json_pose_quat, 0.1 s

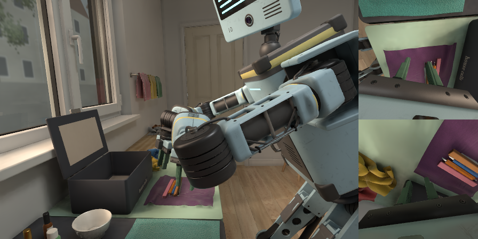R 540 -107 65, 25 1 -97, -61 78 -15, 32. L 417 95 66, 16 1 -99, 94 -30 15, 41. Base. Camera 332 792 389, 13 -98 -14, -99 -13 -5
{"right": {"position": [0.540, -0.107, 0.065], "rotation": [0.120, -0.333, 0.935, -0.039], "gripper": 0.032}, "left": {"position": [0.417, 0.095, 0.066], "rotation": [0.044, 0.805, 0.588, 0.066], "gripper": 0.041}, "base": [0.000, 0.000, 0.000]}

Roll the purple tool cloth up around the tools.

{"right": {"position": [0.539, -0.106, 0.066], "rotation": [0.112, -0.407, 0.905, -0.044]}, "left": {"position": [0.425, 0.097, 0.066], "rotation": [0.045, 0.825, 0.559, 0.070]}}
